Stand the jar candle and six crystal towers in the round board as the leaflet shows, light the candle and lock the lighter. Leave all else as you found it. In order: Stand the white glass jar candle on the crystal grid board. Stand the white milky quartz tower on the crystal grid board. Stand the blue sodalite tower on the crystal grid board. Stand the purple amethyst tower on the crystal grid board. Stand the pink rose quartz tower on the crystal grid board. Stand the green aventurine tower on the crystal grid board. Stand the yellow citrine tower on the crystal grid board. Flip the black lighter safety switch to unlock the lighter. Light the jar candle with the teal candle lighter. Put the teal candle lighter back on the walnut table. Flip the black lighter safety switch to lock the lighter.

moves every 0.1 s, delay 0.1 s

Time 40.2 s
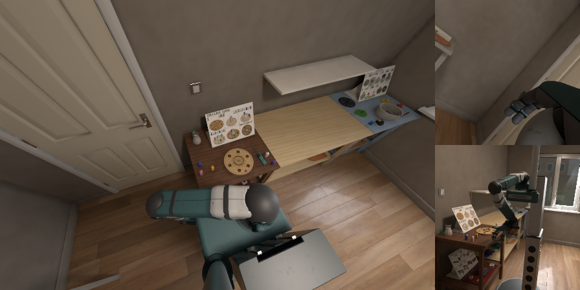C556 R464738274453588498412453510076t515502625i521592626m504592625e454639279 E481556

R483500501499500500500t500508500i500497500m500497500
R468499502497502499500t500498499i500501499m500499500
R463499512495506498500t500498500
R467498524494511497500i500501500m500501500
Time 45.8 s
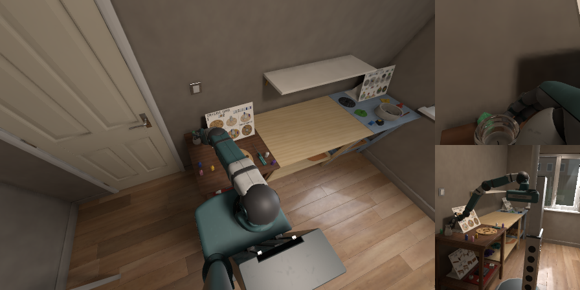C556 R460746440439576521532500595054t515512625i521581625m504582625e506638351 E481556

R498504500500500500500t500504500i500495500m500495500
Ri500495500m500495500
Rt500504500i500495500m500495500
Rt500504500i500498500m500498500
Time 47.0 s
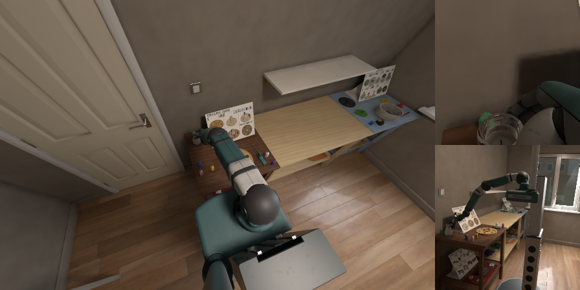C556 R461743438439576521532499595042t514517624i520575625m504575625e505632352 E481556

R530481469500503500500
R535485463500503500500
R535489462500504500500
R536491464500504500500
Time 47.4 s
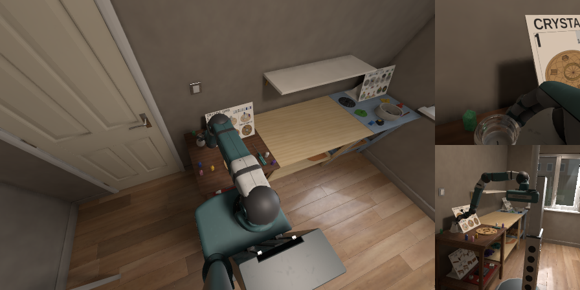C556 R476736424440576524537499593042t514517624i520575625m504573625e509616355 E481556

R538493467500505500500t504520496m500495499
R542496471499506500500
R545498474499508500500
R547499477500508500500
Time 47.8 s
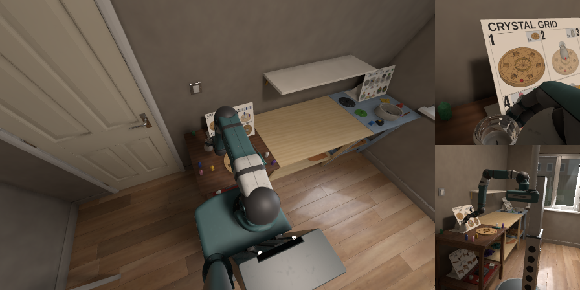C556 R494735411443577529545500589041t515517624i520575625m504573625e516609357 E481556

R548499478500509500500
R548500478500510500500
R548500477500510500500
R548500477500510500500
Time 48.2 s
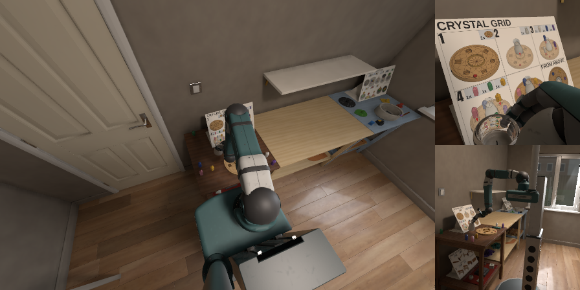C556 R515734401447576537557500582041t515517624i520575625m504573625e528608359 E481556

R548500477500511500500
R548500477500512500500
R548500478500512500500
R544500481500511500500
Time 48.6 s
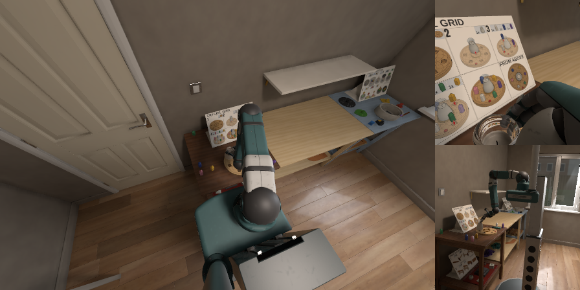C556 R535735392454576545570500571041t515517624i520575625m504573625e542610359 E481556

R539501485500510500500
R528505490500507500500
R517509495500504500500
R508507498
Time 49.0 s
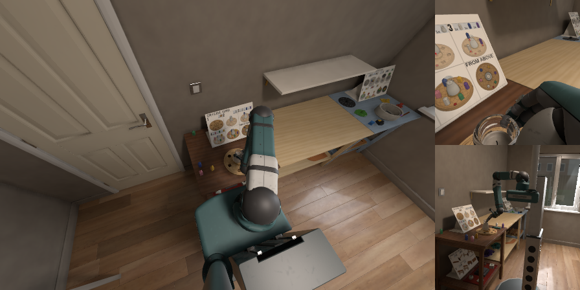C556 R548737388459576550578500563041t515517624i520575625m504573625e551613359 E481556

hold
R501499499500500500500
hold
hold
